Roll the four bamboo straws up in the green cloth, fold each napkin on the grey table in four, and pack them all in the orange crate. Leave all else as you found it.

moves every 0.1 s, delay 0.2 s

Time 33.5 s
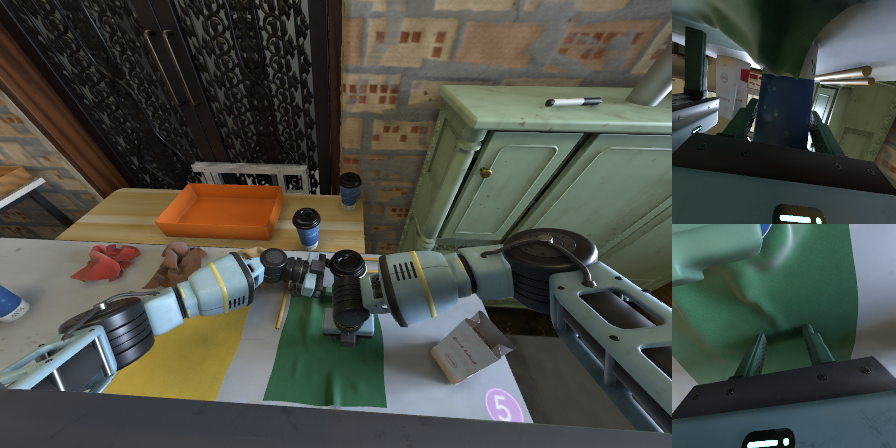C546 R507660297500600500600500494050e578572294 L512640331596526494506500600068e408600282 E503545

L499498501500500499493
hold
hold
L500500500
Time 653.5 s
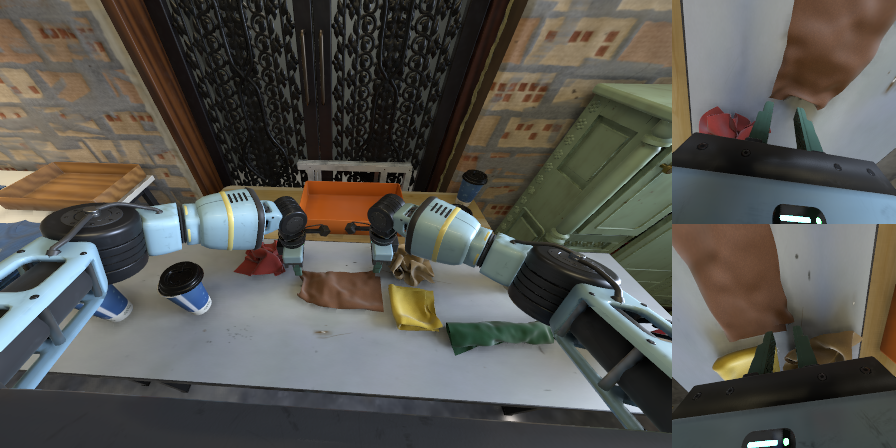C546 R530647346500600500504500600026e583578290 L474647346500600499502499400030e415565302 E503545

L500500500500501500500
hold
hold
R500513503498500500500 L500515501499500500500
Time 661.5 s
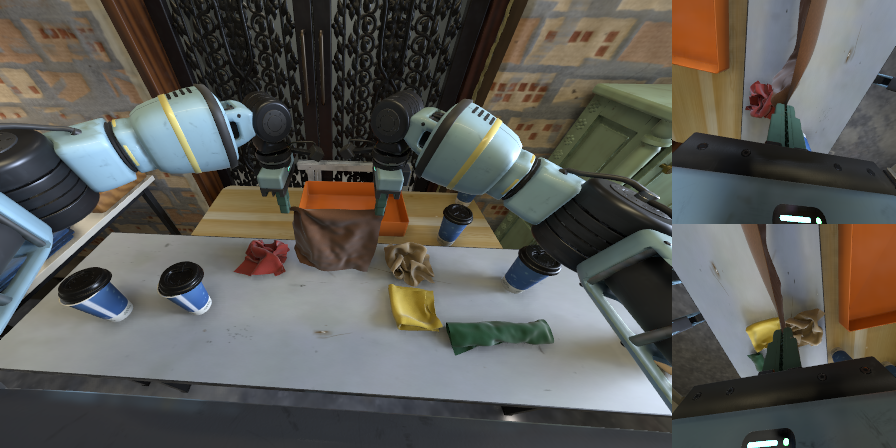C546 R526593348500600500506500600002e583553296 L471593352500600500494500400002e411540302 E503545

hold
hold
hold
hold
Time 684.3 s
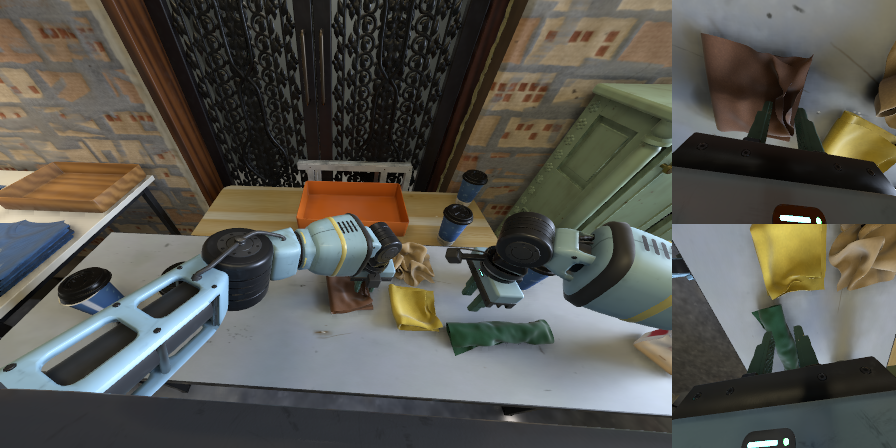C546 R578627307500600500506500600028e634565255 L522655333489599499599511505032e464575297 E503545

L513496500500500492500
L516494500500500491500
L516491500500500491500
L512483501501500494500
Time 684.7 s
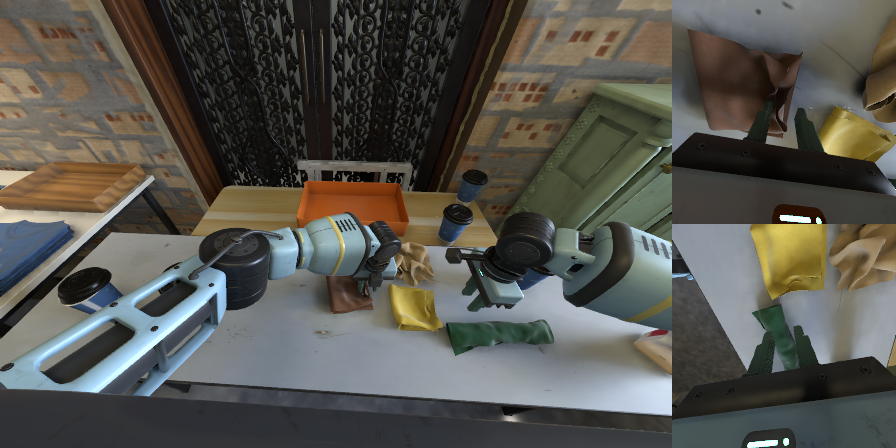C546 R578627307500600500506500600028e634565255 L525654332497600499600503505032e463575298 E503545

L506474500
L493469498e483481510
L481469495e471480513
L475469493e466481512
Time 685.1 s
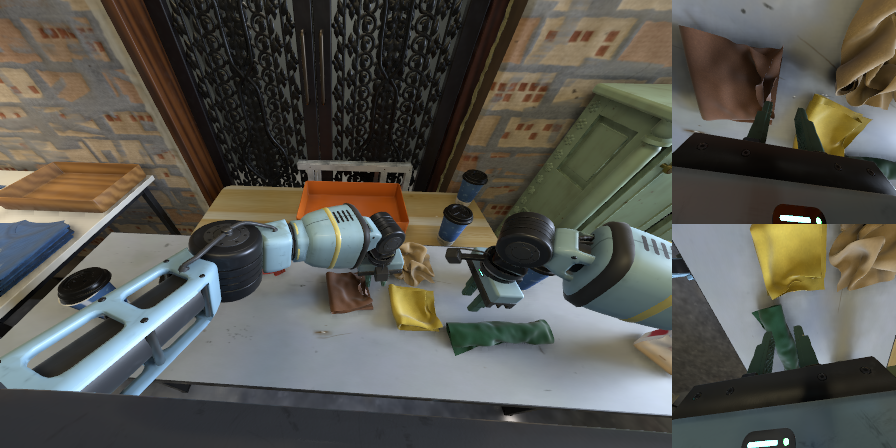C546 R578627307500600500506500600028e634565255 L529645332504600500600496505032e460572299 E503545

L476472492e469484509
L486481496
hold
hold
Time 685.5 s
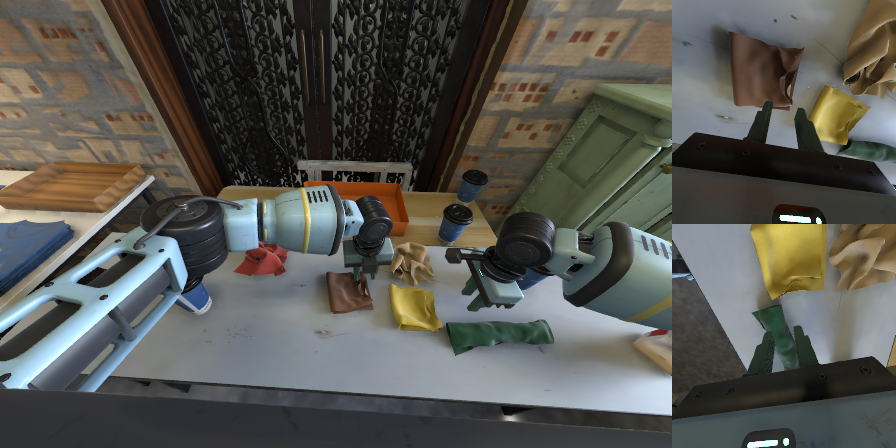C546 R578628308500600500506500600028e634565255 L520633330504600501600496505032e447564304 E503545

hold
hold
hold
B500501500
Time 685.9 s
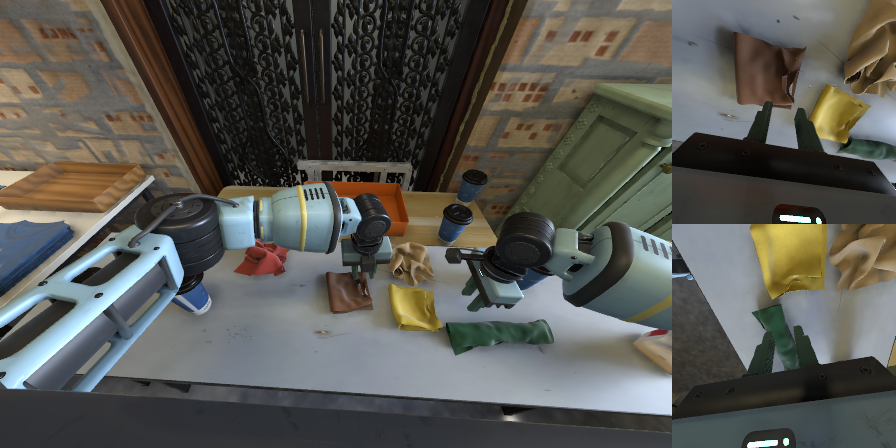C546 R578628307500600500506500600028e634565255 L519632330503600500600497505032e445563305 E503545

B501505500
B502510500
B502515500
B503520500
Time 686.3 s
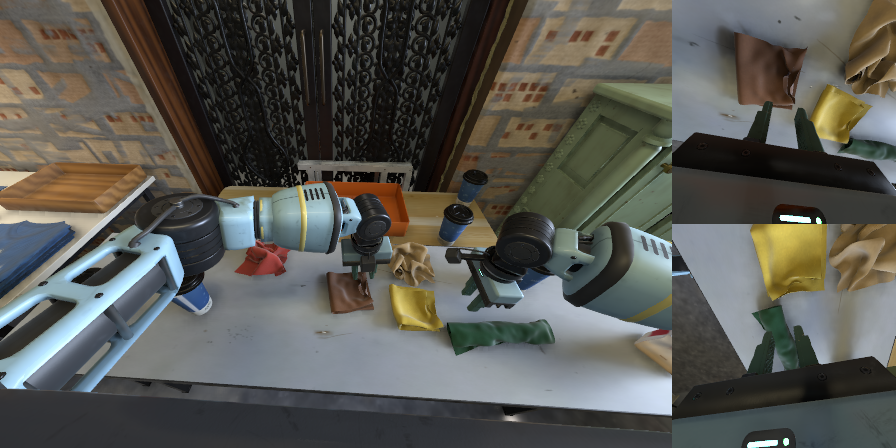C546 R577628308500600500506500600028e634565255 L519632330503600500600497505032e445564305 E503545

B504524500
L499500500 B505528500
B505531500
B505534500
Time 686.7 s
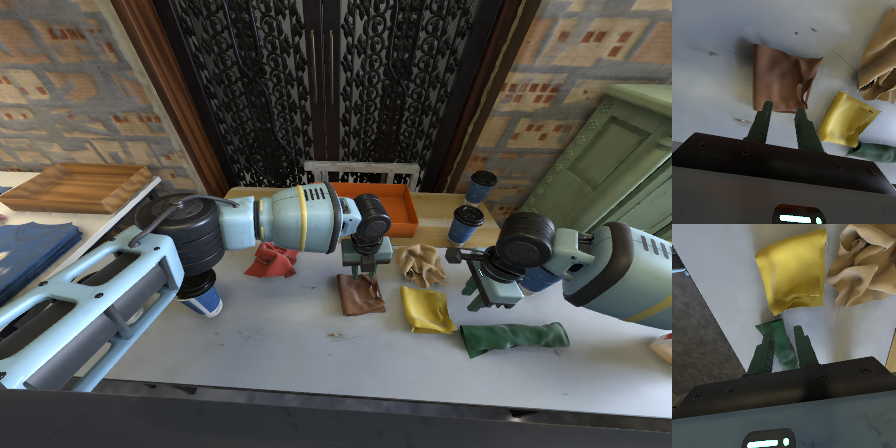C546 R578628308500600500506500600028e634565255 L519632330503600500600497505032e445564305 E503545

B506536500
B506537500
B506537500
B506536500
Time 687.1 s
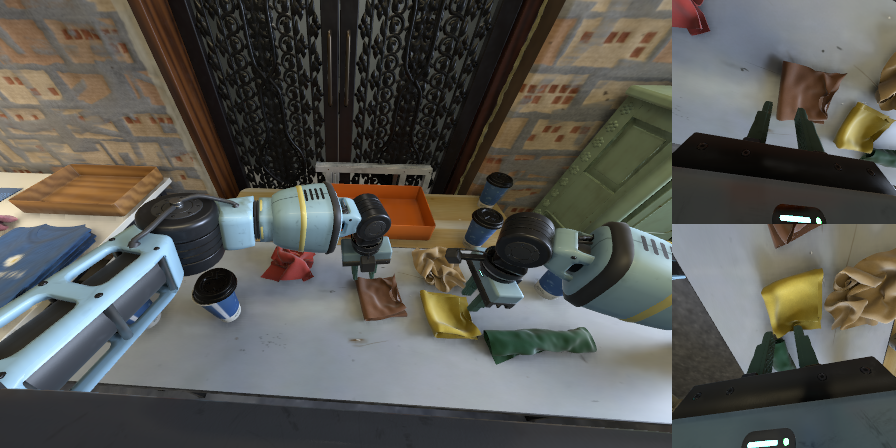C546 R578628308500600500506500600028e636565255 L519632330503600500600497505032e447564304 E503545

B506534500
B505533500
B505530500
B504527500
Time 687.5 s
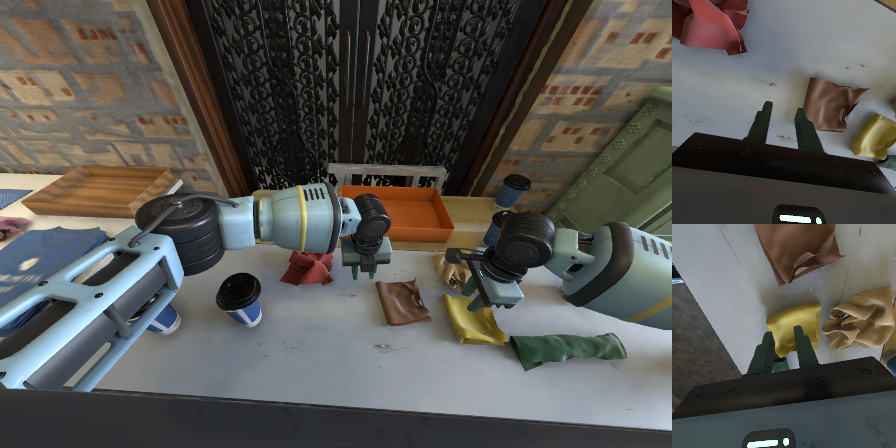C546 R578628307500600500506500600028e636565255 L519632330504600500600496505032e447564304 E503545

B504523500
B503518500
B502513500
B501509500
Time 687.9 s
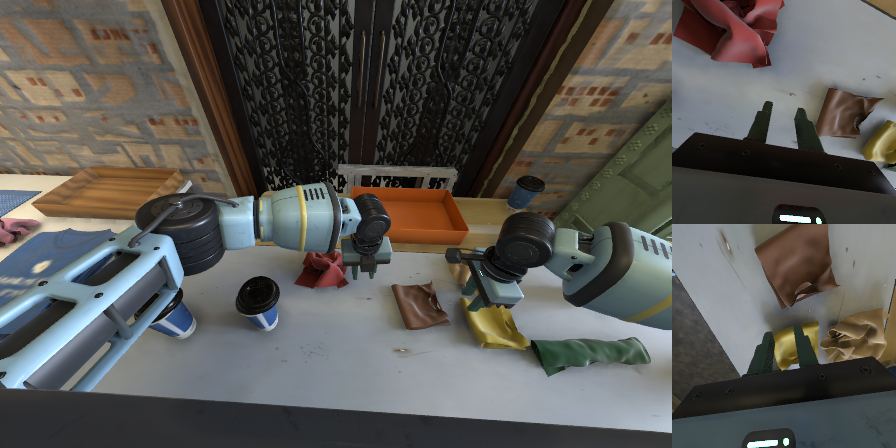C546 R578627308500600500506500600028e635565255 L519632330504600500600496505032e447564304 E503545

R501500500
hold
hold
hold
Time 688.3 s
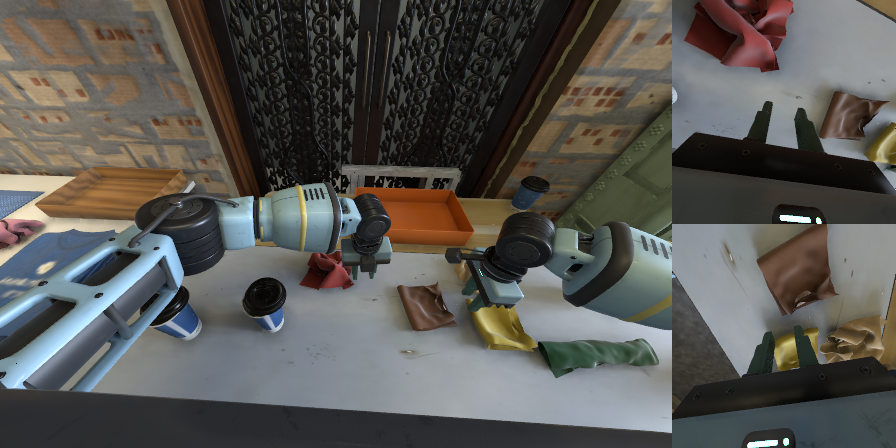C546 R578628308500600500506500600028e634565255 L519632330504600500600496505032e446564305 E503545

hold
hold
R491501504500499500500 L493499502500507500500
R483501507 L486498504500513501500
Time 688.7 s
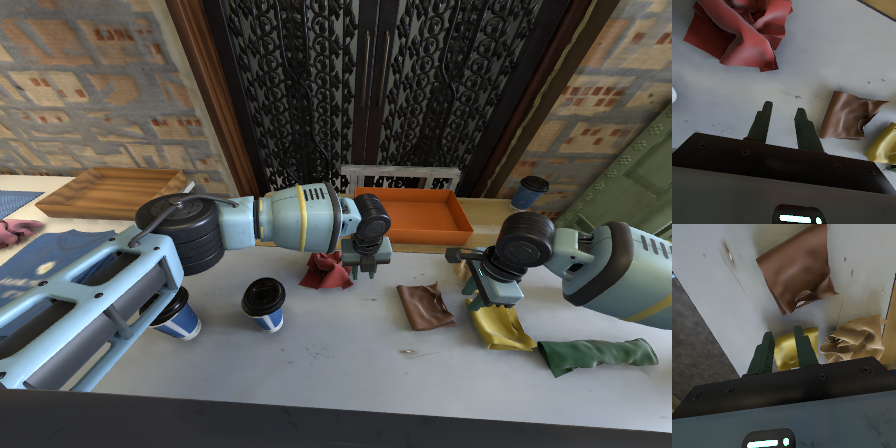C546 R578628308500600500506500600028e634565255 L519632330503600500600497505032e445564305 E503545

R478501509500498500500 L482498506500516501500
R478501509500498500500 L483498505500516501500
R479502509 L483497505500516500500
R480502509500498500500 L484497505500516500500
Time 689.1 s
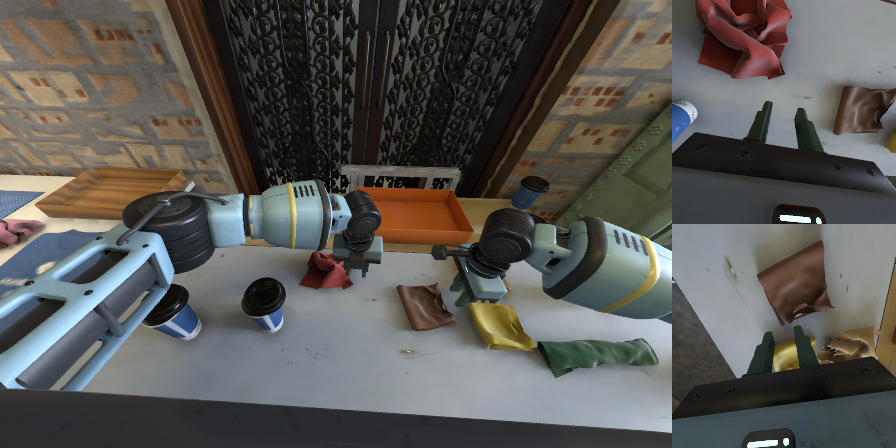C546 R571628311500600500504500600028e631567260 L513632332503600500599497486032e442563305 E503545

R479502509 L483498505500516501500
R479502509500498500500 L483498505500516501495
R479501509 L483498504500516501500
R479501509500498500500 L483498505500516501500e488493500
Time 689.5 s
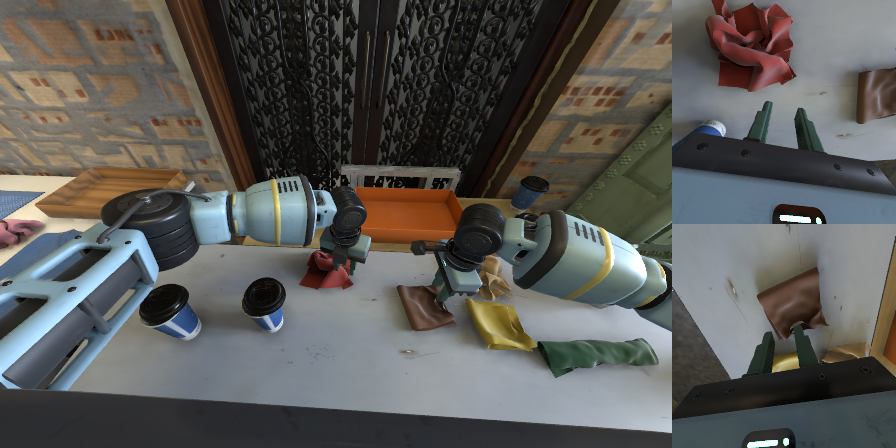C546 R561629315500600500502500600028e624570268 L506631334502600500593498463032e435562305 E503545

R479501509 L483498505500516501500
R479502509500498500500 L483497505501516501500
R479502509 L484498504500516501500
R479502509501498500500 L484498505500516501500
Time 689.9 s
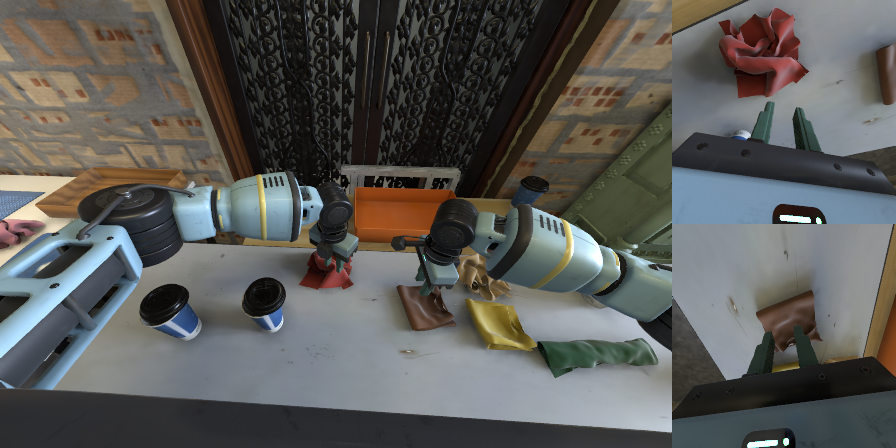C546 R552629319500600500499500600028e617572274 L499630336501600500581499441027e430560306 E503545

R480505508501498500500 L486502504500516500500
R481510507500497500500 L488507502500517500500
R481512506500497501500e484503510 L489510501500518500500
R481511506500498501500 L488509502500518500500
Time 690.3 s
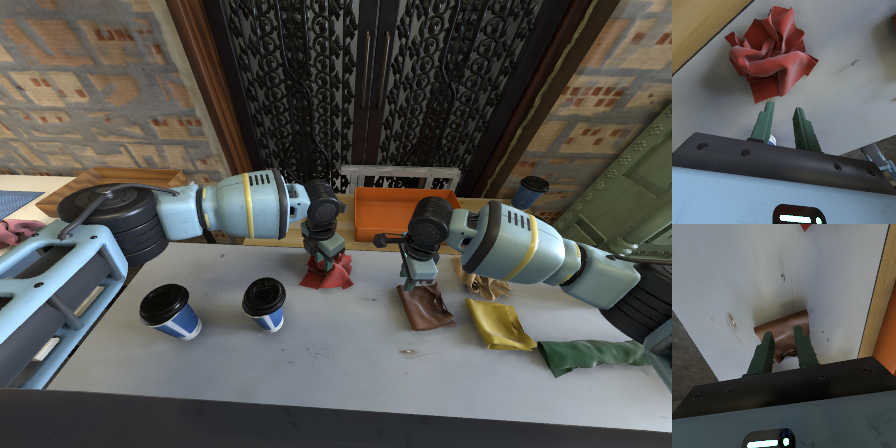C546 R544631322500600500496500600028e609573280 L492630338500600500564500423027e425559305 E503545

R481511507500498500500 L489509501500518500500
R481512507500497500500 L489509501500518500500
R481512506500497500500 L489509501500518500500e493500498
R481511506500497500500 L489509501500518500500
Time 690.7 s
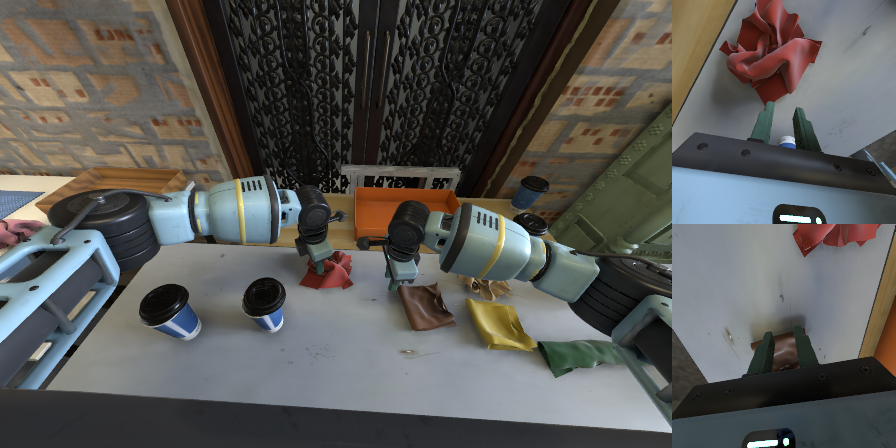C546 R535636325500600500492500600028e602575284 L488634338500600500541500409027e421561304 E503545

R481511506501497500500 L489509501500518500500
R481512507501498500500 L488510501500518500500
R481511507500498500500 L489509502500518500500
R481511506500497500500 L489509502500518500500
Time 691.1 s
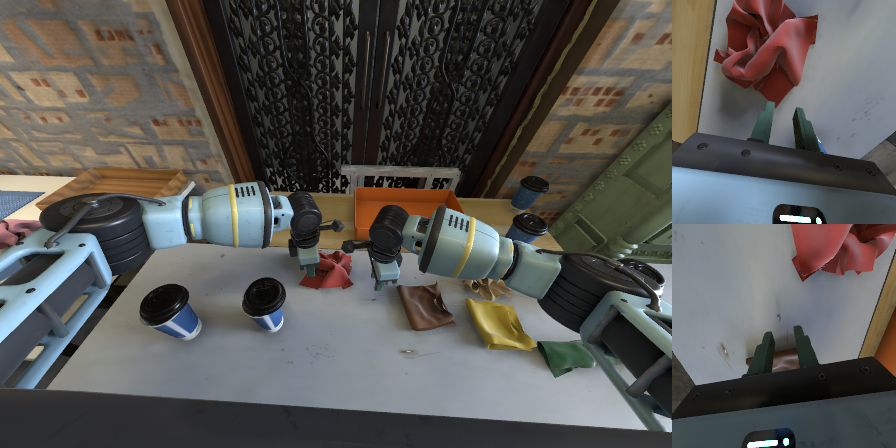C546 R527642328500600500488500599028e593578287 L483638339500600500514500401027e418562303 E503545

R481512506500497500500 L489509501500518500500
R483511506500498500500 L490508501500516500500
R489506504 L494505500500510500500
hold
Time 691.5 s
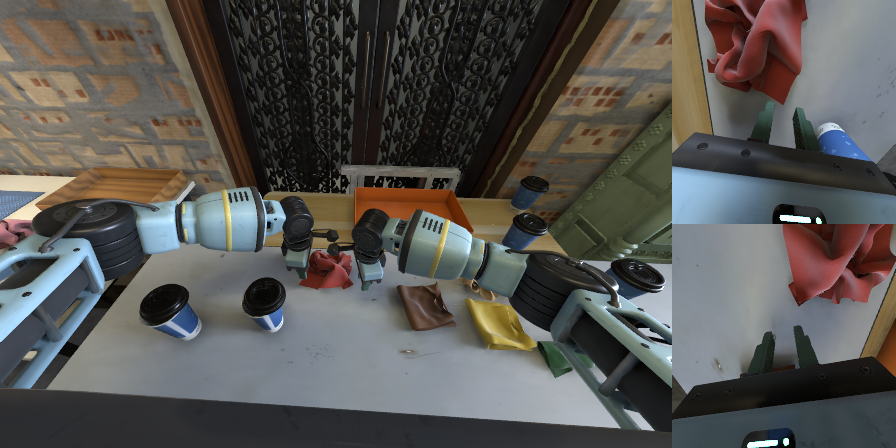C546 R519647331500600499484501599028e584580289 L478642340500600500487500401027e415564302 E503545

L500500500
hold
L500503500501501500500
L499517499502504500500e500505499
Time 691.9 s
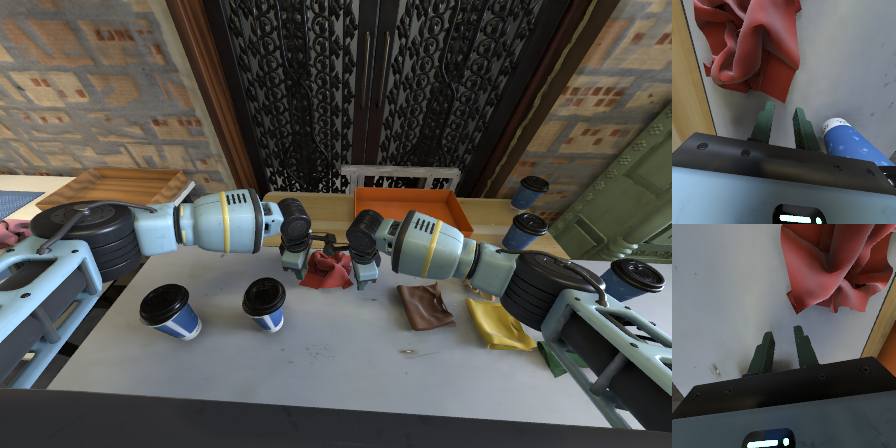C546 R517648332500600500484500599028e581581290 L477643340500600500481500402027e414564302 E503545

L498531497503506499500e501512498
L499530497502505499500
L500522499
L500519500
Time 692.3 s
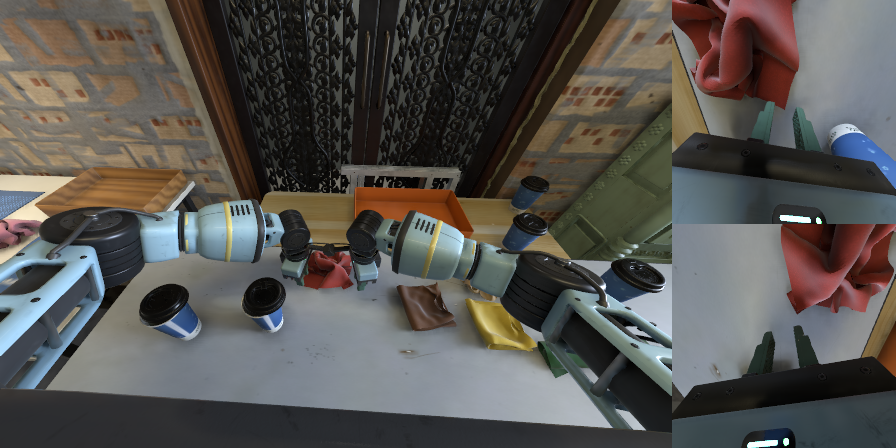C546 R517647331500600500484500599028e581581290 L476650339501600502477502403027e414567301 E503545

L500518499
L500511500
hold
hold
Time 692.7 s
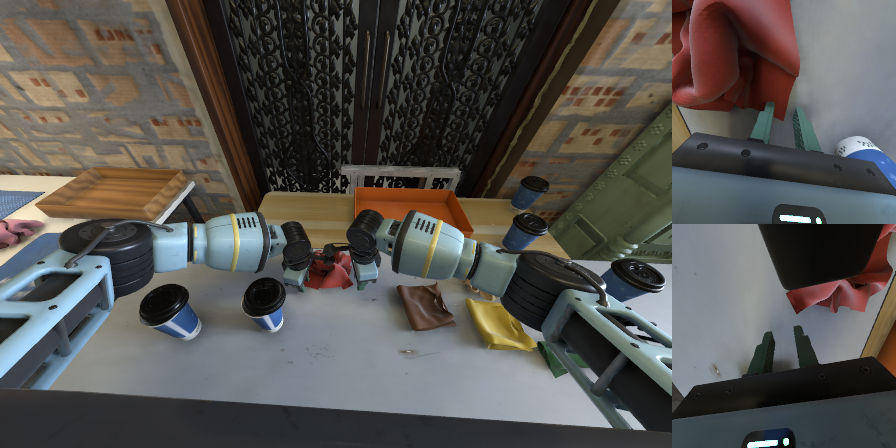C546 R517647332500600500484500599028e581581290 L476659339501600503475503403027e416572300 E503545

hold
L500503501500500500496
L500503502500500500492
L500503502
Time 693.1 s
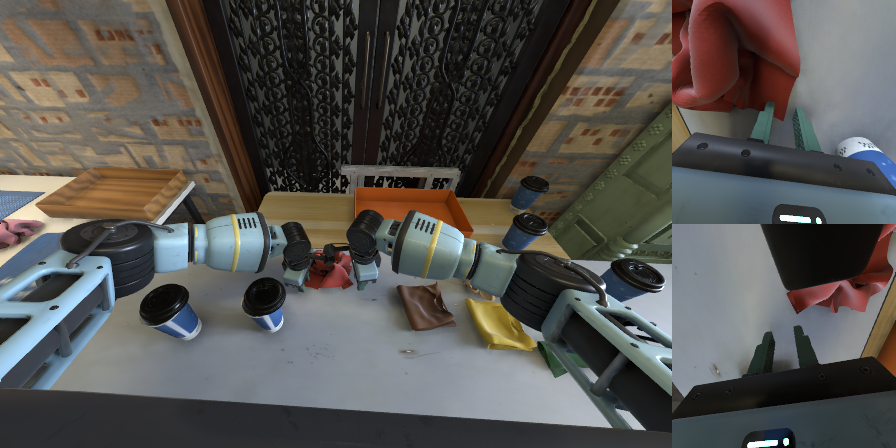C546 R517647332500600500484500599028e581581290 L476659339501600503475503403027e416572300 E503545

L500503502500500500496
L500503502
L500503502500500500495
L500503502
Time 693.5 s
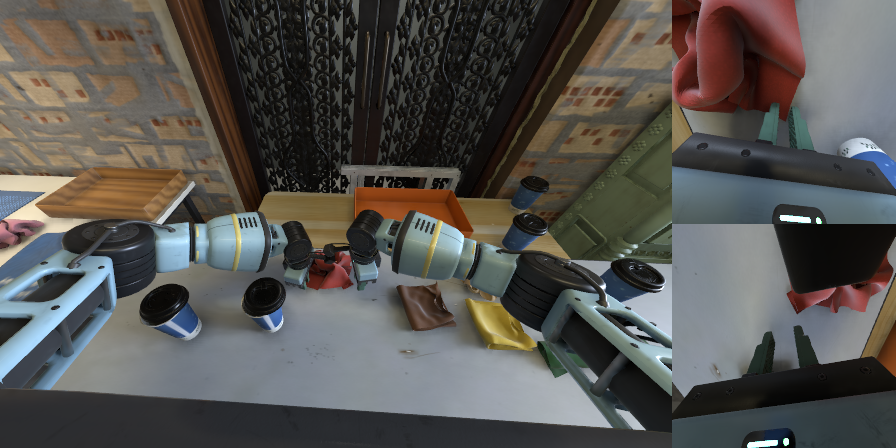C546 R517647332500600500484500599028e581581290 L477659340501600504475504403015e417572301 E503545

L500503502500500501497
L500503502
L500503502499500500497
L500503502
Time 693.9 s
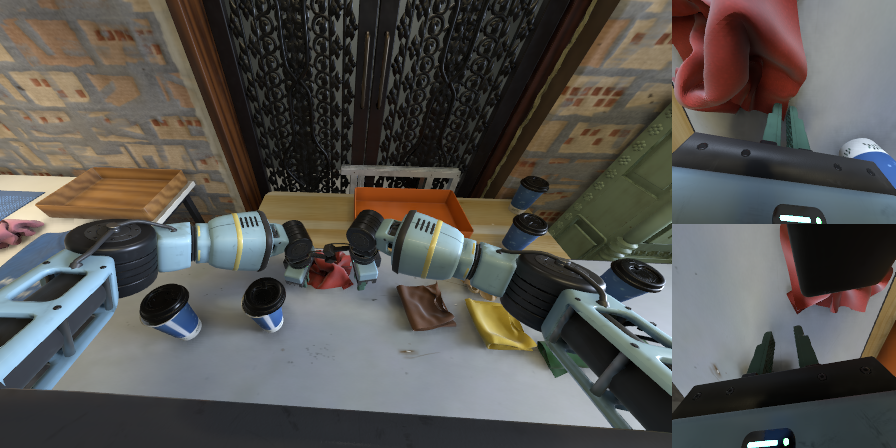C546 R517647332500600500484500599028e581581290 L477659341501600504475504403008e417572301 E503545

L500503502
L500503502
L500503502
hold
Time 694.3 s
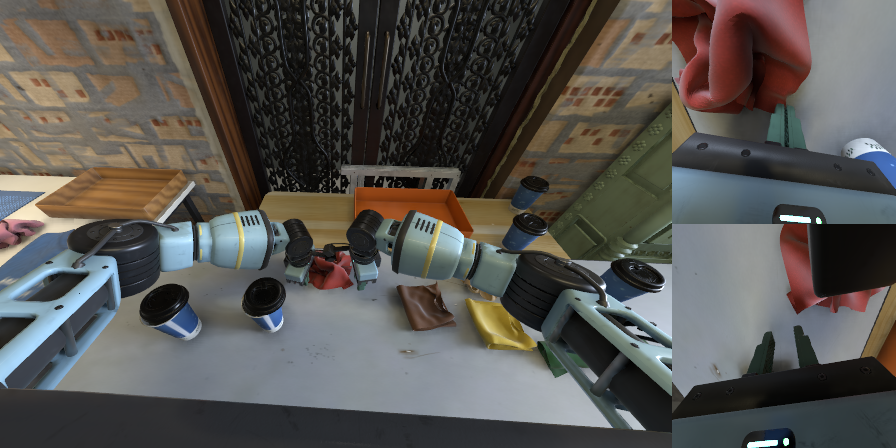C546 R517647332500600500484500599028e581581290 L477659342501600503474503403002e418572301 E503545

L500503501
hold
hold
L494490502498498501500
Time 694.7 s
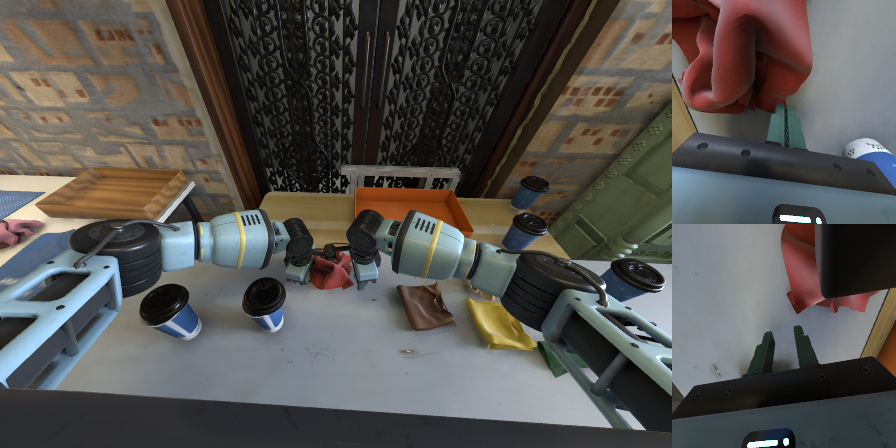C546 R517647332500600500484500599028e581581290 L477659342501600503475503403002e418572301 E503545

L487477505496495501500
L477471507494492501500
L468477503492491501500e481485498
L465485503495494501500e478488496
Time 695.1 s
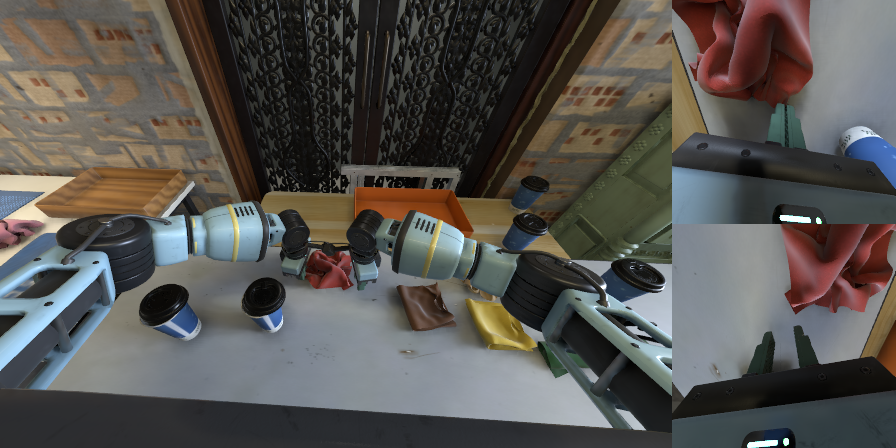C546 R517647332500600500484500599028e581581290 L473653344500600499479499402002e416570301 E503545

L467492502e477492494
L469495501499499500500e478495492
L470495501e480495492
L482497501
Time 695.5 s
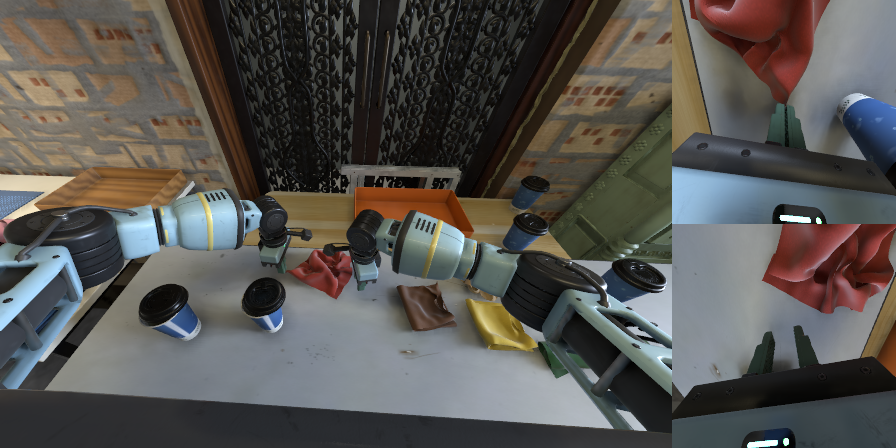C546 R517647331500600500484500599028e581581290 L459646344499600493486493401002e408565299 E503545

L494500500
hold
hold
R495497499500506500500
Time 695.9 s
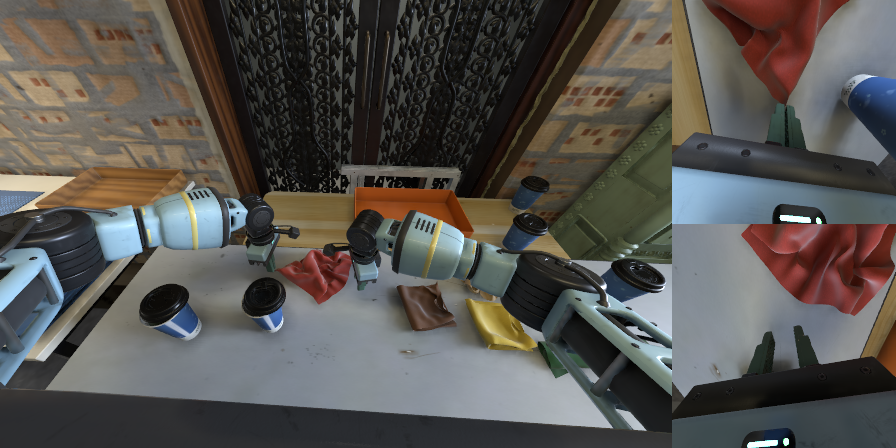C546 R517647332500600500484500599028e581581290 L453646345500600493487493401002e402564297 E503545

R490494497500512500500
R488493496500515500500
R489494496500515500500
R489493497500515500500
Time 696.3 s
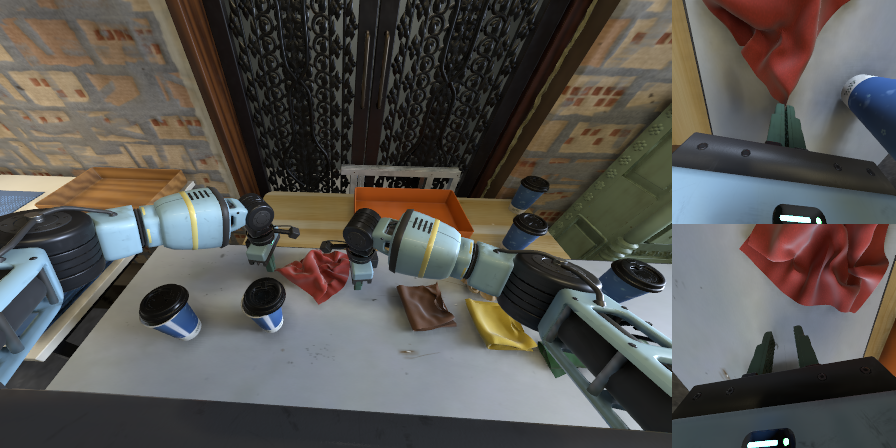C546 R515646331500600500493500600028e580581290 L453645345500600493487493401002e402564297 E503545

R488493497500515500500
R488493496500515500500
R489495496500515500500
R486499496500514500500e489499502
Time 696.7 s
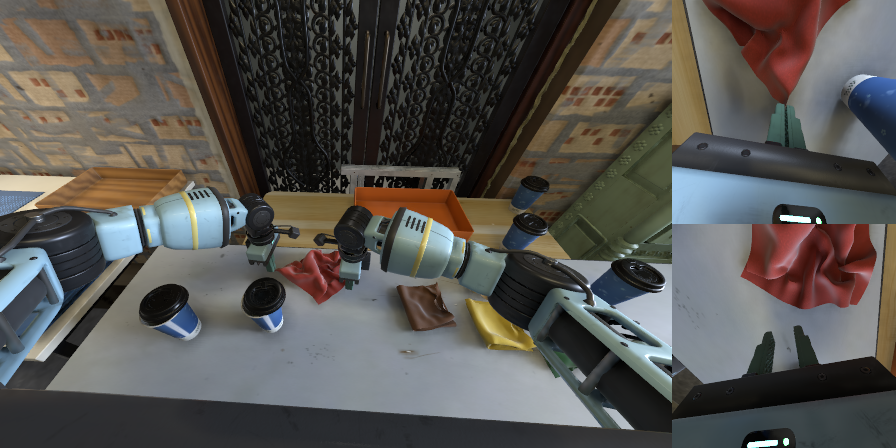C546 R509642329500600500518500598028e576582290 L453646345499600493487493401002e402564297 E503545

R483504496500514499500
R481505496501514499500
R481506495501513500500
R482506495501513500500
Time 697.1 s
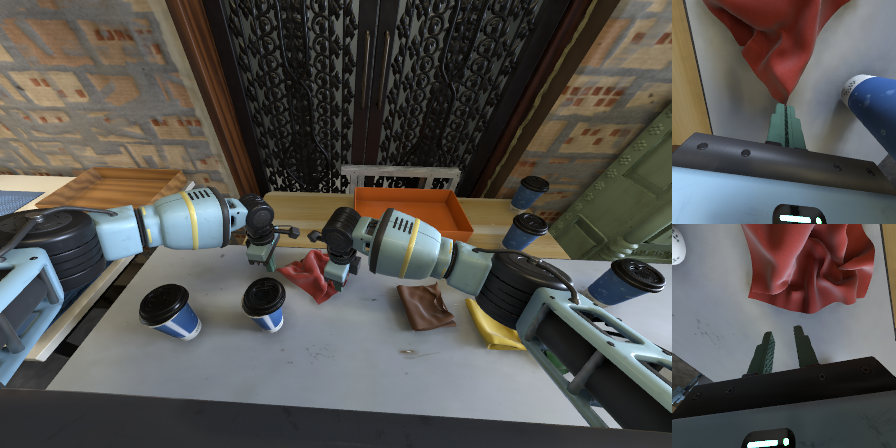C546 R503643328501600500539500592028e572582291 L453646345499600493487493401002e402564297 E503545

R482506495501514499496 L500500500
R481506495501514499500
R482505496501513500500
R489503497500508500500
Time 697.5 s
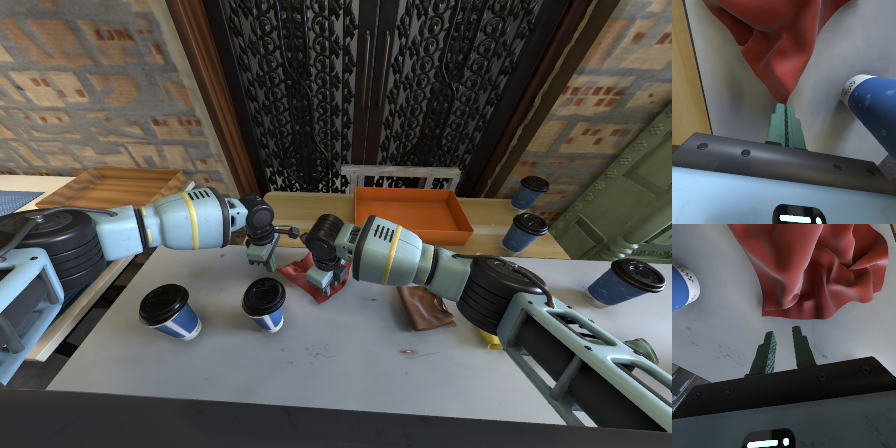C546 R495645326501600502557498582024e564584290 L453646345499600493487493401002e402564297 E503545

hold
hold
hold
R498512498500492500500
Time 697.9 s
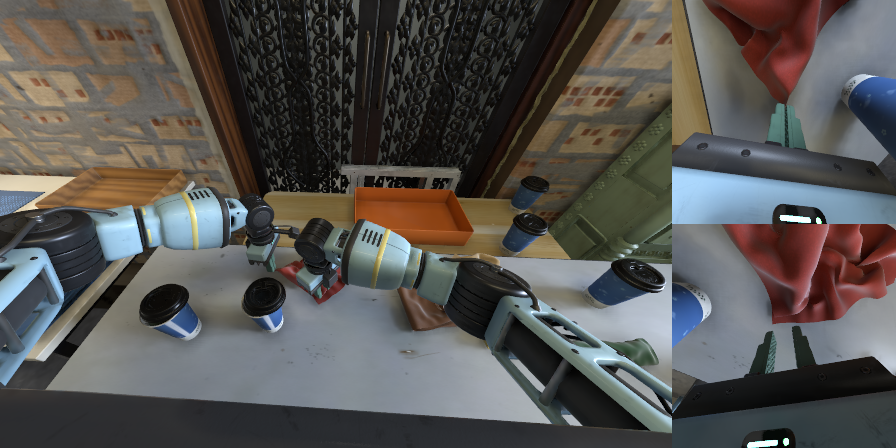C546 R491646325502600502565498576024e559586290 L453646345499600493487493401002e402564297 E503545

R495524496500486500500
R496526496500489500500
R498520498
R499518499
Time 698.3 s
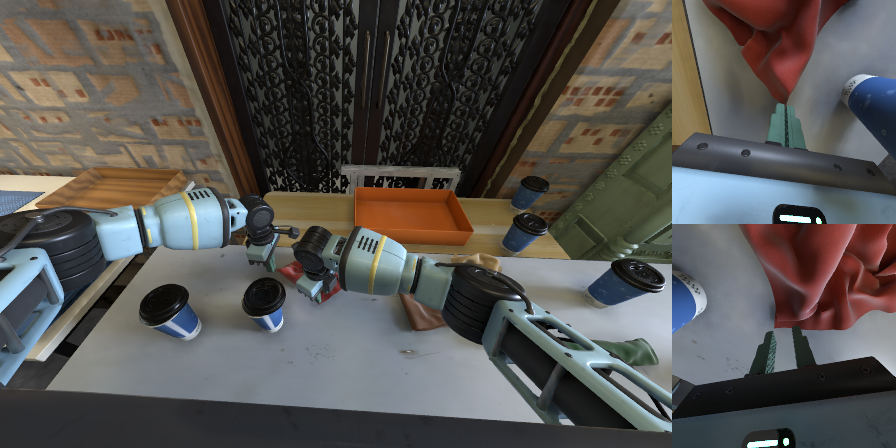C546 R490653324502600502555498583024e558587289 L453646345499600493487493401002e402564297 E503545

R499518499
R499511500
hold
R501503500
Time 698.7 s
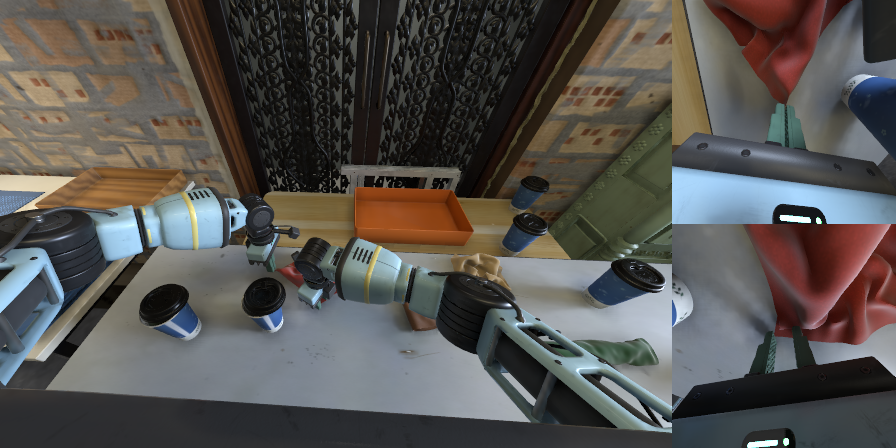C546 R489660323502600502554497584024e556591287 L453646345499600493487493401002e402564297 E503545

hold
hold
hold
R501503501500500500495
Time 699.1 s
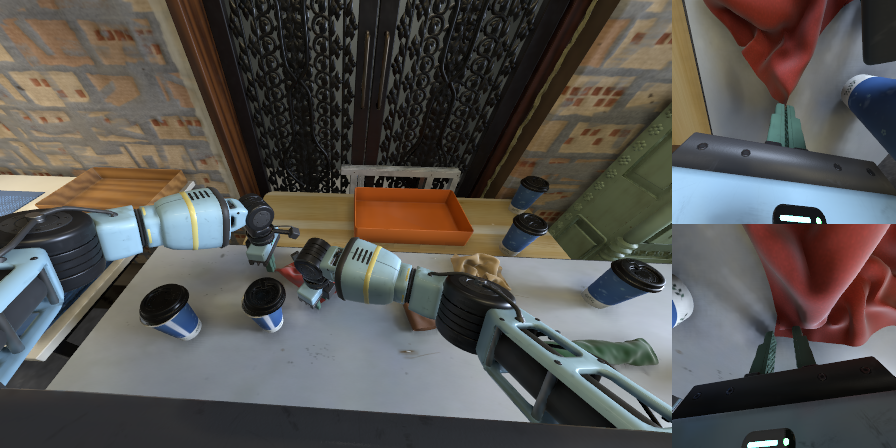C546 R489660324501600502554497584024e555591287 L453646345499600493487493401002e402564297 E503545

R502503501500500500490
R502503502
R502503502499500500497
R503503502
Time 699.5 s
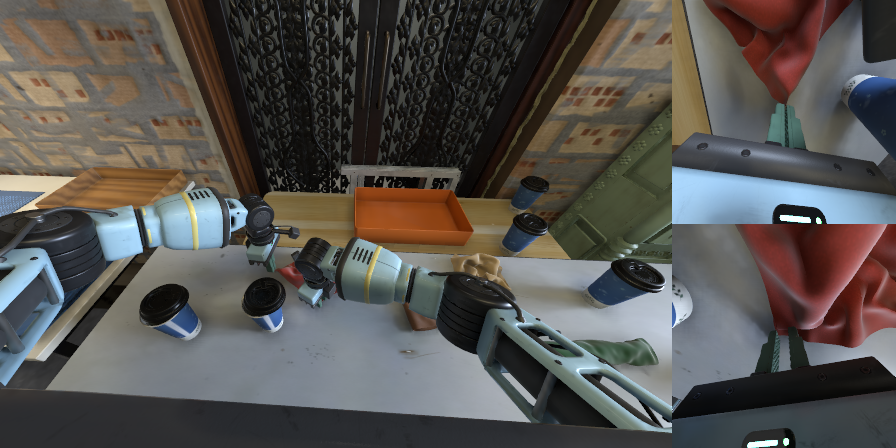C546 R489660324501600503553497585014e556591287 L453646345499600493487493401002e402564297 E503545

R503503502500501500497
R503503502
R503503502499500499497
hold
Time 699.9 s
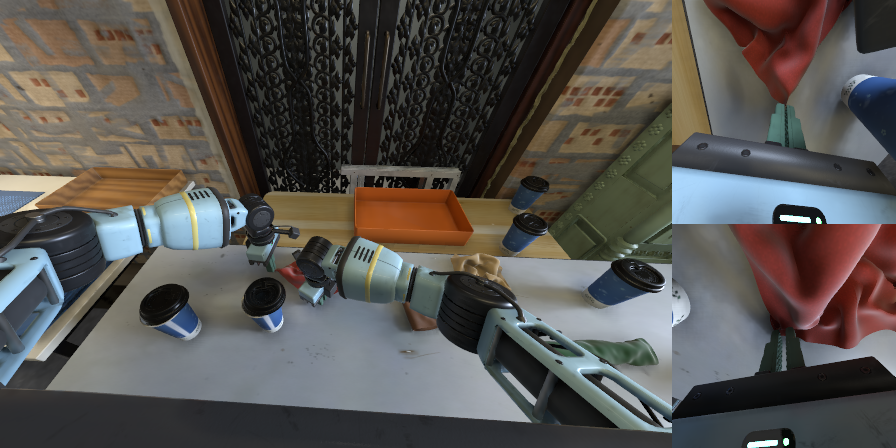C546 R490660325501600503554497584007e556591287 L453646345499600493487493401002e402564297 E503545

R502503502
R503503502
R503503502
hold
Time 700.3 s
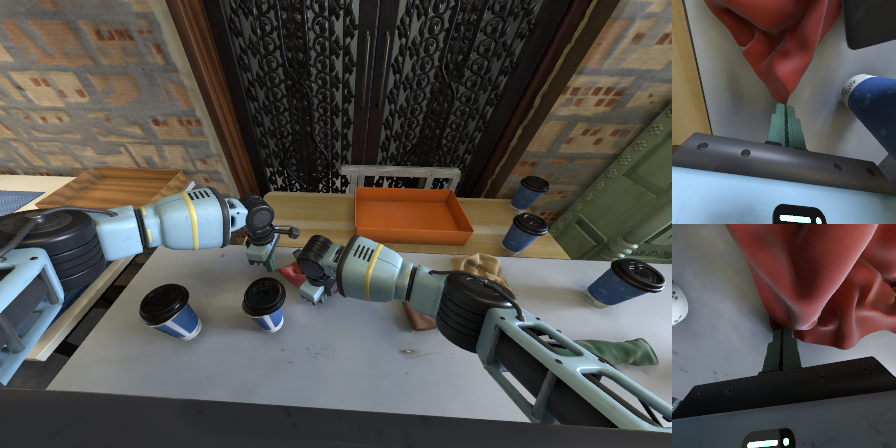C546 R490660326501600502553498585002e555590287 L453646345499600493487493401002e402564297 E503545

hold
hold
R505490503 L505493501
R509477505500500500500e513488508 L510486501
